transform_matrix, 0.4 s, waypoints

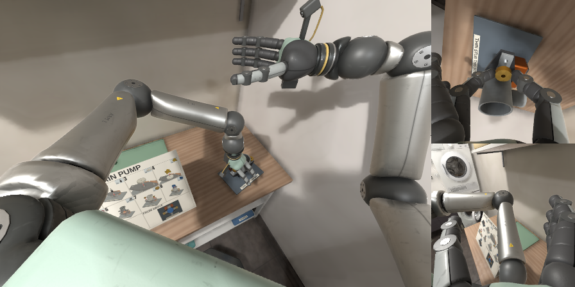R 474 86 603, -23 97 -7, 97 23 -2, 126, tips 0 -75 145, 23 74 147, 0 74 147, -23 74 147. L 519 59 119, 19 -8 -98, 37 93 0, 21, tips 0 21 145, 23 -91 138, 0 -18 147, -23 -90 139. Base. Camera 130 25 740, 62 21 -76, 32 -95 0
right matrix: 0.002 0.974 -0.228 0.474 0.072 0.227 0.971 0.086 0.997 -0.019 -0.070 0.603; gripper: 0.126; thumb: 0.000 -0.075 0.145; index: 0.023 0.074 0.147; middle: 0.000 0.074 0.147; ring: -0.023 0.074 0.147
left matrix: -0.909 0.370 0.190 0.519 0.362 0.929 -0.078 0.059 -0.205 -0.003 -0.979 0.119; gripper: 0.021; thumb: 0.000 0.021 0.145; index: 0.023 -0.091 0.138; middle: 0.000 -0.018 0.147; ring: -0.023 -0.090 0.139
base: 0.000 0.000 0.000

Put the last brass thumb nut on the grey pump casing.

right matrix: 0.001 0.974 -0.228 0.474 0.072 0.227 0.971 0.086 0.997 -0.018 -0.070 0.603
left matrix: -0.909 0.370 0.190 0.518 0.362 0.929 -0.078 0.061 -0.205 -0.002 -0.979 0.119; gripper: 0.006; thumb: 0.000 0.018 0.144; index: 0.023 -0.090 0.138; middle: 0.000 -0.012 0.145; ring: -0.023 -0.090 0.138
